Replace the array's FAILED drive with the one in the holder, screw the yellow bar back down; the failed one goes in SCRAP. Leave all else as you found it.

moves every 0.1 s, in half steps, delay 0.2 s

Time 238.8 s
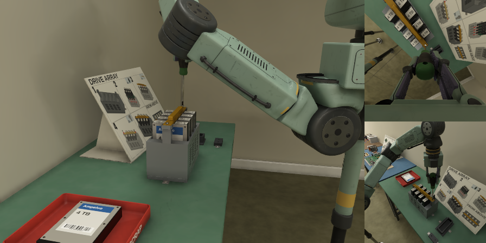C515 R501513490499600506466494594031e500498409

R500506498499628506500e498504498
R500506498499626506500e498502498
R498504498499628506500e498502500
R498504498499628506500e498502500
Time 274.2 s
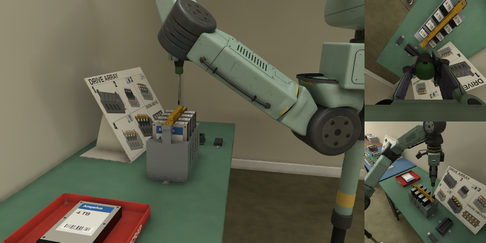C515 R492511485500600503423503436030e501496407

R408510426494434499500e508492451
R413534419496444500500e499510441
R422554416496458498500e494524433
R440570418496472498500
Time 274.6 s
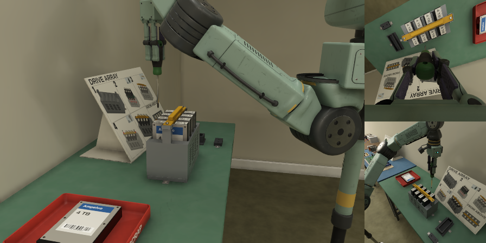C515 R476513472501600501453501412030e503494397

R451580421498478498500
R459588422498480498500
R461590425499482496500
R466592435499484496500
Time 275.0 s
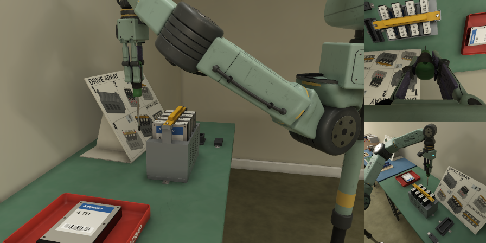C515 R465530456502600499470500405030e501503381

R472594446498486498500
R484584468
R494566485
R499546496
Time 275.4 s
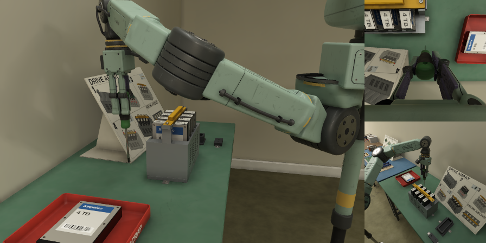C515 R459548445505600499479500402030e501513370

R496532500
R473522505
R450516512
R436522516500500502500
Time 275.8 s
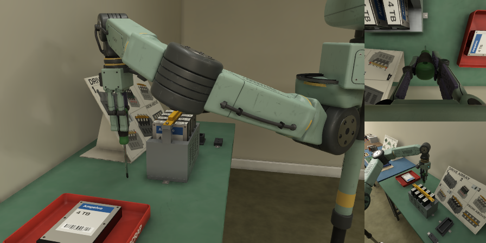C515 R456556445505600499478500402031e499516370

R434528516
R436534512501498504500
R438538513
R442542513501500504500
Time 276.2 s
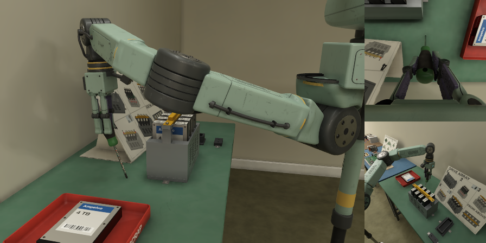C515 R444559447505600499479500402031e495519378

R446546514
R450550512501500506500
R452552510
R458554511
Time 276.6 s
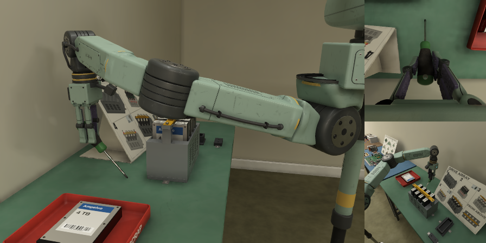C515 R432569450503600499479500402031e492524385

R465556510501500504500
R469562506
R475564505
R481566504500500504500
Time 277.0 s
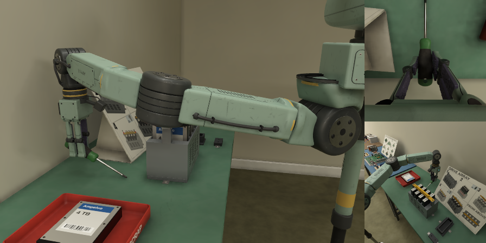C515 R426579451502600500479500402031e489530389

R485564504
R492546501
hold
R500500500501500504500
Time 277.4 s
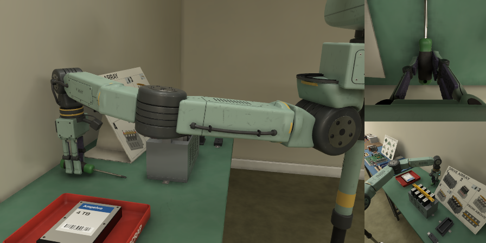C515 R423592452502600499479500402031e488536391

hold
hold
R498502500500500500533
hold
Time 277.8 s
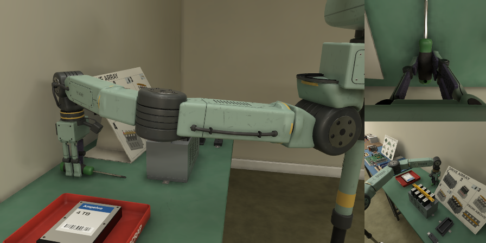C515 R423592452500600500479500402030e488536390

hold
hold
hold
hold
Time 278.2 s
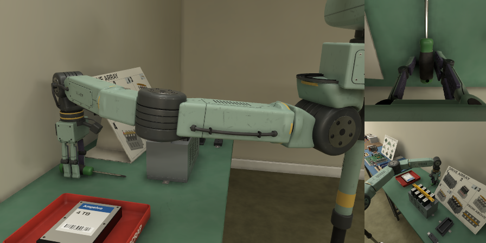C515 R423592452500600500479500402058e488536390

hold
hold
R500496500
R500482500
R500464500
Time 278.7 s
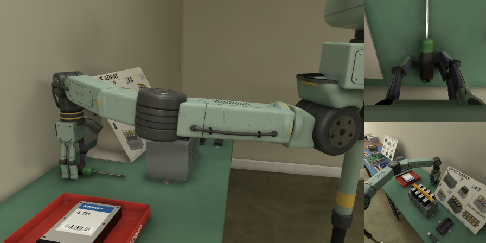C515 R423592452500600500479500402064e488536390

R500440500
R500422500
R500404500
R502396502
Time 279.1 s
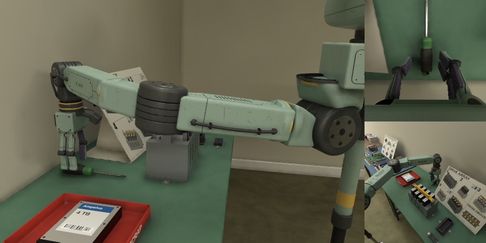C515 R423578452500600500479500402064e489530391

R500400502
R500412500
R500434500
R500454498
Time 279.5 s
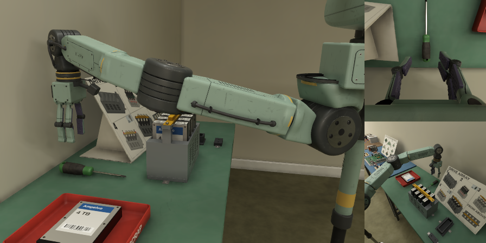C515 R423559452500600500479500402064e490521396

R500478500
hold
hold
hold
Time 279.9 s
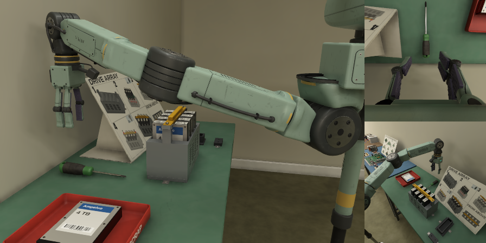C515 R423554452500600500479500402063e491518398

hold
hold
hold
hold
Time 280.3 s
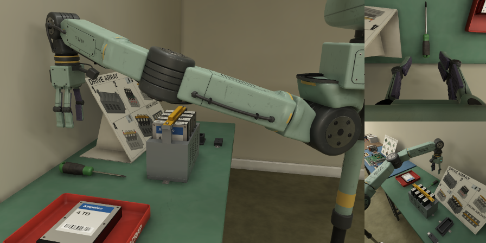C515 R423554452500600500479500402064e491518398

hold
hold
hold
hold
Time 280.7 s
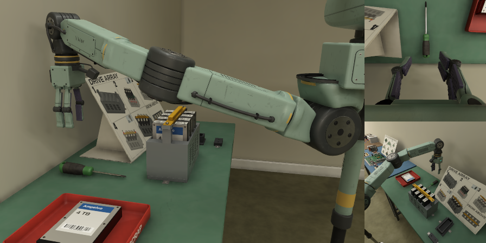C515 R423554452500600500479500402064e491518398

done
